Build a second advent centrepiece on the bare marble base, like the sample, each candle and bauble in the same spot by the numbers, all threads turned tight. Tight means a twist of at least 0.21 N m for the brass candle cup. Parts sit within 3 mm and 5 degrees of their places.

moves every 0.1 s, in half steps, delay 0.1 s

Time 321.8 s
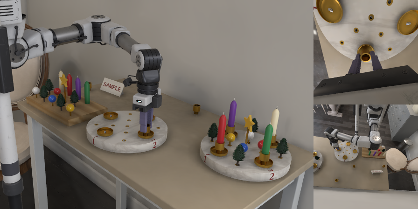C521 R497630518500600500541500591033e447563592

hold
R500498500
R500482500
R502462501500496500500
R506448508500480500500
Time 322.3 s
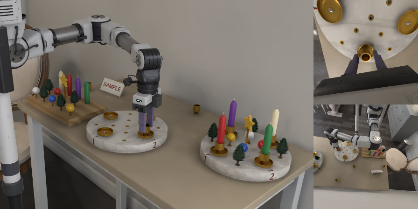C521 R497629518500600500542500591042e447563592

R513448521500462500500
R527468540499448502500
R538490557499438502500
R545502565500432500500
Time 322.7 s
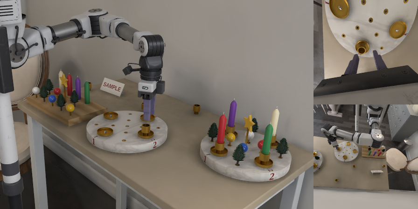C521 R500620522500600500520500598042e445557593

R546504567500426500500
R546504567500422500500
R545506568500416500500
R545506568500412500500
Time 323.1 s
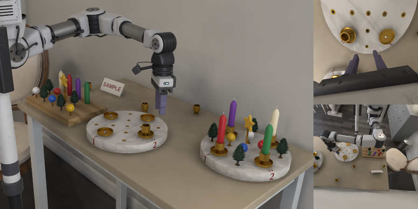C521 R508620533500600500475500597042e442557596

R546504567500408500500e496506505
R546504567500404500500
R546504567500402500500
R545506568500402500500
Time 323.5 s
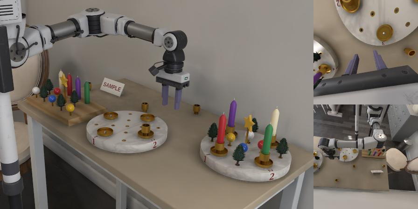C521 R519621549499600500417500556042e442558596

R545504565501402498500
R545506565501404498500
R546504567500406500500
R545504568498412499500
